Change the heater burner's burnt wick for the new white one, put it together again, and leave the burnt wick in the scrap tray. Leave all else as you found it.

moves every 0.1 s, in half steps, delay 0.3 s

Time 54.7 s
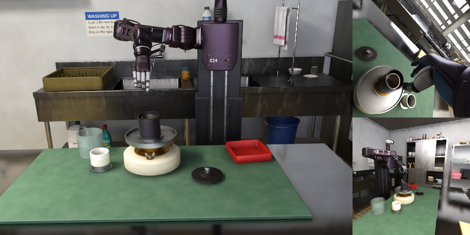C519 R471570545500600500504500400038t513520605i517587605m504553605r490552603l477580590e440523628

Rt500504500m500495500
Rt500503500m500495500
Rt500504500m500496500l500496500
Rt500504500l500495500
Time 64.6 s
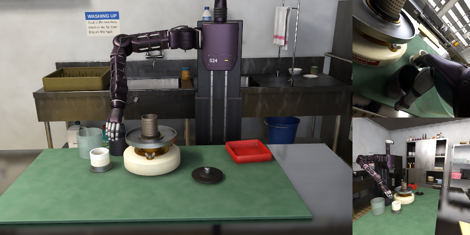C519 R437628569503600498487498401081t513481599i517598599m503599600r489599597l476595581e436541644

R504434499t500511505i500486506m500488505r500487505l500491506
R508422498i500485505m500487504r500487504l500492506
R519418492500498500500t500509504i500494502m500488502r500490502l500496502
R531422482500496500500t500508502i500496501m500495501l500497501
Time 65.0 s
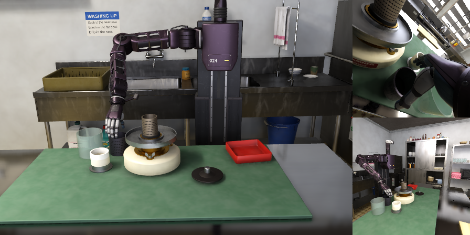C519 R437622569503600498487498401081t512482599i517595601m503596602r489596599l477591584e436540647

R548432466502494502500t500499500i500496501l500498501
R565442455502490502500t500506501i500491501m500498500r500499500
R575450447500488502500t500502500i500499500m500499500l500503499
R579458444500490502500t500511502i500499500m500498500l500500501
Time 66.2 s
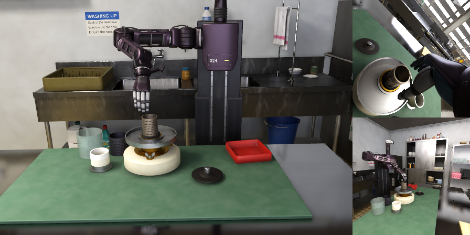C519 R471589544500600499504499400073t512496604i517582606m503583605r489583602l477582589e439532629

hold
R500518498l500502499
R497538494
R497550496
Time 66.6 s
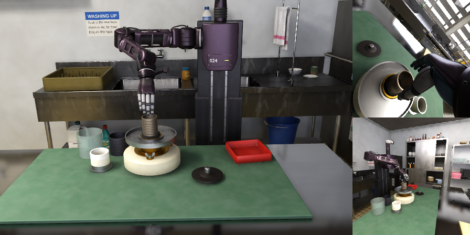C519 R474590543500600500506500400074t512496604i517582606m503583605r489583602l477581589e441532624

R500544500
R502526502
hold
R502500502
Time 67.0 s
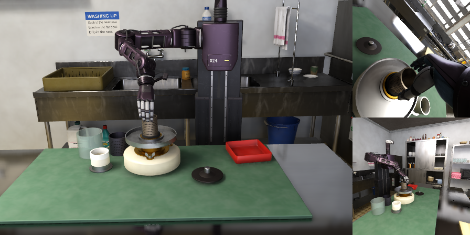C519 R473598542500600500505500400074t512496604i517582606m503583605r489583602l477581589e442534622

Rt500505500i500497499m500495500r500495500l500495502
hold
Rt500505500i500497500m500495500r500495500l500495502
Rt500505500i500495500m500495500r500495500l500495501
Rt500505500i500494500m500495500r500495500l500495500
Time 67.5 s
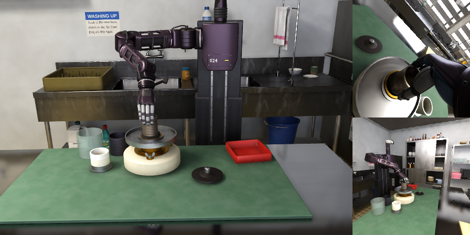C519 R473600542500600500505500400072t512497604i517581606m503582605r489582602l477580590e442536622

Rt500505500i500496500m500495500r500495500
Rt500505500i500495500m500495500r500495500l499497500
Rt501500500i500495500m499500500r500495500l499496500
Rt500499500i500499500r500495500l500495500
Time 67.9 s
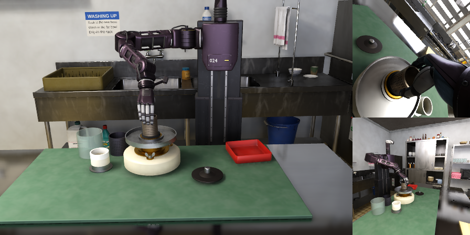C519 R473600542500600500505500400059t512504604i517575605m503575605r490575602l477572592e442536622

Rt500508500i500498500m500498500r500498500l500501500
Rt500516499i500495500m501496500
Rt501521498i500492500m501495499
Ri500491500m500494499r500497500
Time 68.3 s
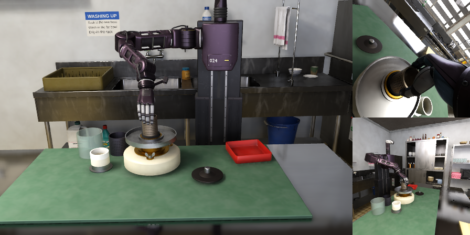C519 R473600542500600500505500400057t513504604i517572605m503574605r490569602l477567592e442536622

Rt501519498i500489499m500492499l500499500
hold
Rr500496499
hold
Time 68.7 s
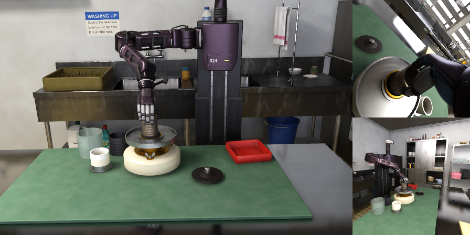C519 R473600542500600500505500400053t513508604i518572605m503574605r489569602l477570592e442536622

hold
R504480501
R508462500
R520454496500498500500
R533456494500496500500
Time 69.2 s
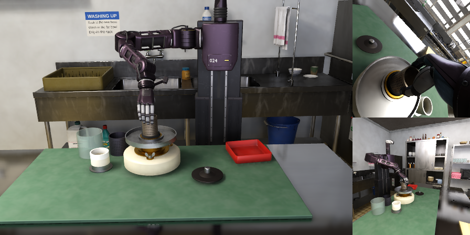C519 R473600542500600500505500400053t513507604i518572605m503573605r489568602l477569592e442536622

R559474487500494500500
R582492480500492500500e527488450
R599510477500490500500
R605520475500488500500t499520498r501497500
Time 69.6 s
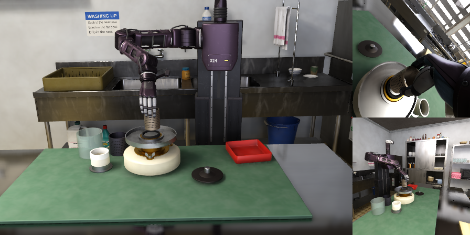C519 R477592541500600500507500400053t513507604i518571605m503573605r489568602l477569592e442533621

R606526477500488500500
R604524478500490500500
R604524478500490500500
R606526477498488500500
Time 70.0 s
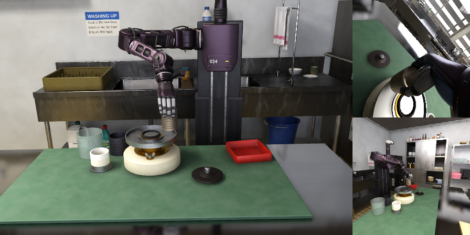C519 R495594536500600500514500401053t513507605i518571605m503573605r489568602l477568592e449533609

R603526476498488500500e565516445
R606526477500490500500e573514445
R604524478500490500500e576518451
R604526478498490500500e579526456
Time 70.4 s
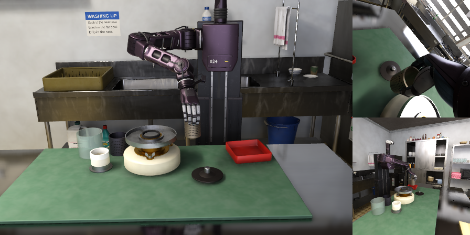C519 R516599531500600500521500402053t512507605i518571605m503573605r489568602l477568592e461537595

R603522476498488498500e582524462
R606526477498488498500e591526464
R606526477498490500500e592524472
R598528479498490500500e592526478
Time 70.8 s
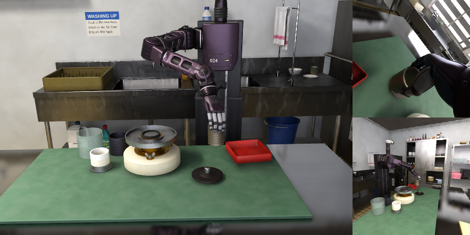C519 R538605526500600500529500404053t512507605i518571605m503573605r489568602l477568592e477540584

R570546484500492500500e573536490
R539566490e553546500
R514568497e533546504
R502556502t501520498i499491500e516536507
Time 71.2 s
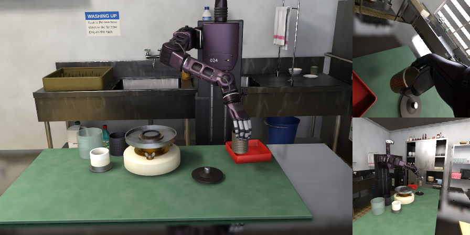C519 R559611521500600500536500407053t512507605i518571605m503573605r489568602l477568592e497546578

R498532502
hold
hold
hold
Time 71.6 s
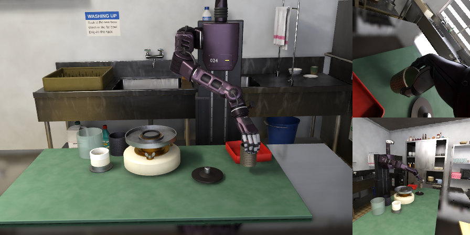C519 R564624519500600501538501407053t512507605i518571605m503573605r489568602l477568592e505554578

hold
hold
R500498500
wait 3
R500514502
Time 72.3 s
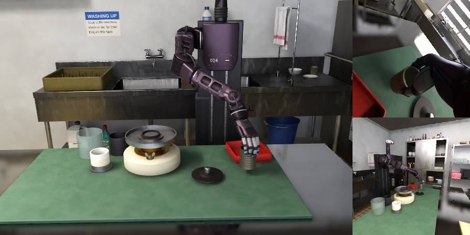C519 R564625519500600500538500407053t513507605i517572605m503573605r489568602l477568592e505555579

R500528502502500502500
R502532502
R502526502500500502500t500515499i500492500m500495500r501498500
R500514502500500502500t500505500i500497500m500498500r500499500
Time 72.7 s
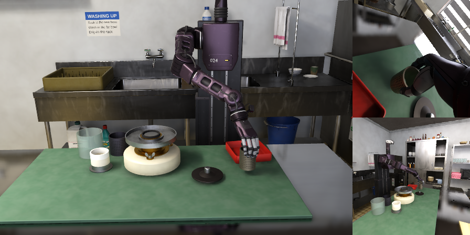C519 R564627519500600500538500407053t513507605i517572605m503573605r489568602l477568592e506556579

Rt500499500i500501500m500501500r500501500l500501500
Rt500497500i500503500m500503500r500503500l500504500
Rt500495500i500505500m500505500r500506500
Rt500485499i500513500m500514500r500518500l500515495
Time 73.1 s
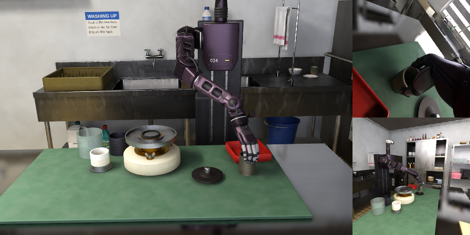C519 R564632519499600502538502407054t513506605i518572605m503573605r490568602l477569592e508559580

Rt500487499i500510500m500511500
Rt500492499i500508499l500511496
Rt500499500
hold
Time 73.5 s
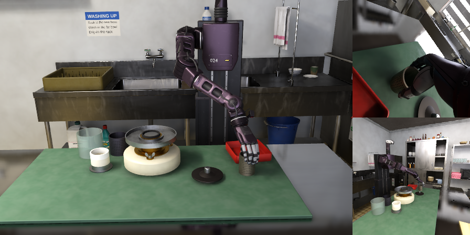C519 R564632519499600502538502407074t513496605i518582606m503583606r489580603l476578590e508559580

hold
hold
R500476502
R499454504498500500500t500507501i500494501m500495500r500494500l500496502
R486436511496502499500t500513501i500487501m500489500r500488500l501491504
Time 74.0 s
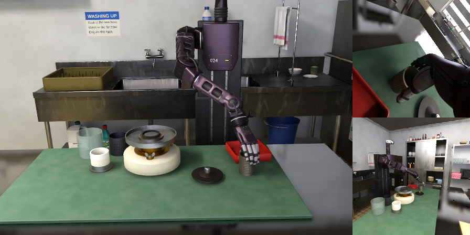C519 R564632519499600502538502407081t513492604i518587605m503587605r489587602l476586587e508559580

R467430521492506500500t500513500i500487500m500489500r500488500l501491504e435450498
R443440533485510499500t500509500i500490500m500488500r500488500l501491503
R424460547481512498500t500509500i500491500m500488500r500488500l500490501
R413474554479514496500t500512500i500489500m500488500r500488500l500487500
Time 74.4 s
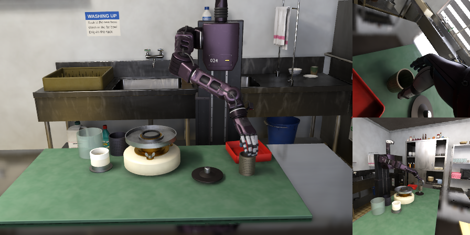C519 R562622520499600499537500407065t513501605i518578606m503579605r489579602l477580590e503555579

R411482556477516496500t500511500i500490500m500488500r500488500l500489500
R409486556477516496500t500510500i500489500m500489500r500493500l500490500e401514556
R409488558477516496500i500494500m500494500r500495500l500495500e410514560
R409488558475516497500t500504500i500495500m500496500r500496500l500496500e413514568
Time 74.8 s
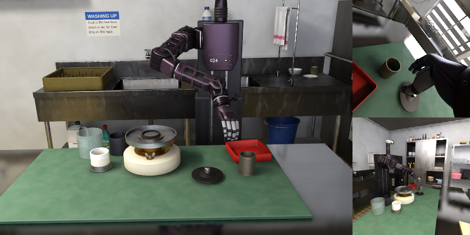C519 R546614529500599485528486405040t513513605i518565606m503565606r489564602l477566592e483550583

R409490558475516497500t500503499i500497499r500497500
R409488556477516498500t500508498i500494499m500496499
R411488554477516498500t500502500i500499500m500499500
R409488556475516497500i500501500e436504590
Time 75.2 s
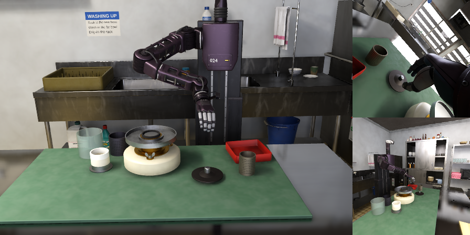C519 R527610540501595468517468407024t513520605i518557606m503557606r489557602l477558592e464553596

R409490556475516497500
R409490556477516496500t500499500
R409490556477516498500
R411490554475516499500
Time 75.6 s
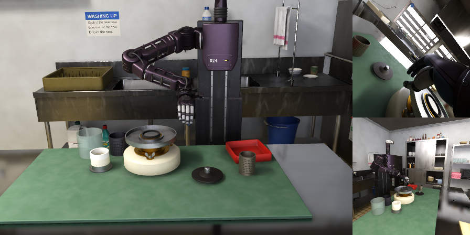C519 R508607551498588452506452412019t513523605i518555605m503555605r489556602l477558592e450556613

R416494551477514498500
R440508538483510497500
R464522523489506498500
R485520509
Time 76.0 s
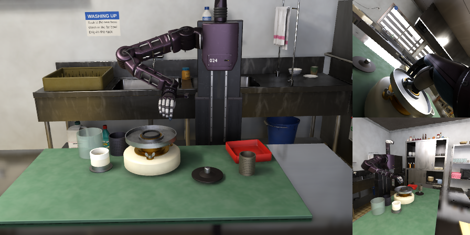C519 R489605562494578438495438422020t513523605i518556605m503555606r489556602l477558592e440554633

R496508501
hold
hold
hold
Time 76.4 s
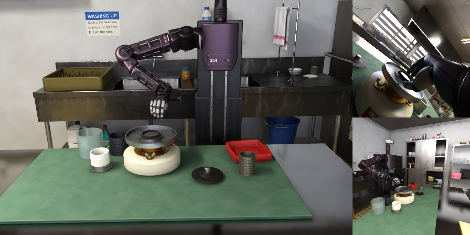C519 R482608566493574433492433426020t513523605i518556605m503555606r489556602l477558592e438554641

hold
hold
R504500499
hold
hold
R502500500
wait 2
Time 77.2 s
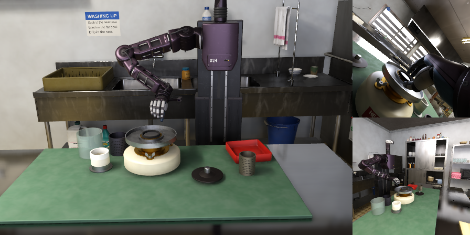C519 R482608566492574433492433426020t513523605i518556605m503555606r489556602l477558592e438554641

R504520501e504506487
R505540503t500504500i500496500m500497500r500497500l500496500
R505548503t501510498i500496499m500497499
R502544502t500503500i500497500m500497500r500497500l500497500
R502526502t501511497i500495499m500496499
R502510502t502519492i499489496m501494497r500495500l500495500
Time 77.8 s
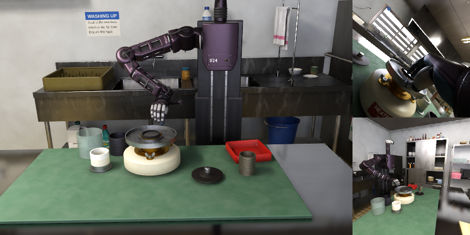C519 R482613566493574433492433426017t513525604i518554605m503554606r489555602l477556592e439556638

Rt499497501i500498500m501500500r500499500l500500499
Rt499496503i500501500m500501501r500495500l500494500
Rt499496502i500497499m500499500l500497500
Rt502517492i500487496m500494498
